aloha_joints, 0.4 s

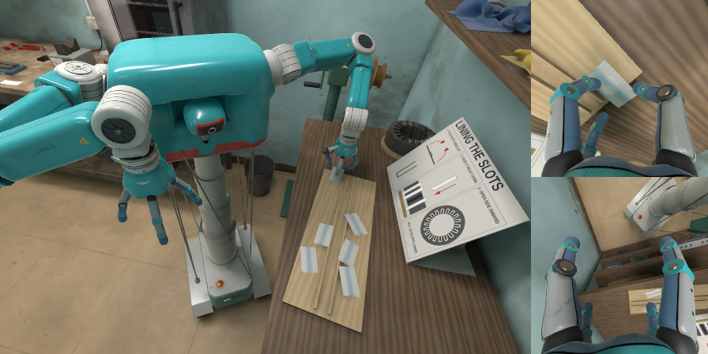R joints 84 43 -53 107 97 -107 -8, 401 -124 1185, 0 0 -100, 0 100 0, 126, tips 0 -73 123, 72 0 123, 0 72 123, -72 0 123. L joints -48 85 16 136 -111 72 -96, 168 475 948, -6 4 -100, -62 -78 1, 53, tips 0 33 123, 42 0 123, 0 -33 123, -99 0 106. Torso joints 557. Base. Camera 767 -35 1605, -66 24 -71, 31 95 3
[-0.839, 1.485, 0.278, 2.367, -1.932, 1.257, -1.668, 0.42, 0.000, 0.033, 0.123, 0.042, 0.000, 0.123, 0.000, -0.033, 0.123, -0.099, 0.000, 0.106, 1.459, 0.746, -0.928, 1.861, 1.696, -1.874, -0.145, 1.00, 0.000, -0.073, 0.123, 0.072, 0.000, 0.123, 0.000, 0.072, 0.123, -0.072, 0.000, 0.123, 0.557, 0.000, 0.000, 0.000]

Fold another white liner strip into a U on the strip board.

[-0.889, 1.440, 0.311, 2.355, -1.944, 1.220, -1.737, 0.42, 0.000, 0.033, 0.123, 0.042, 0.000, 0.123, 0.000, -0.033, 0.123, -0.098, 0.000, 0.106, 1.459, 0.747, -0.927, 1.864, 1.696, -1.874, -0.142, 1.00, 0.000, -0.073, 0.123, 0.072, 0.000, 0.123, 0.000, 0.072, 0.123, -0.072, 0.000, 0.123, 0.557, 0.000, 0.000, 0.000]
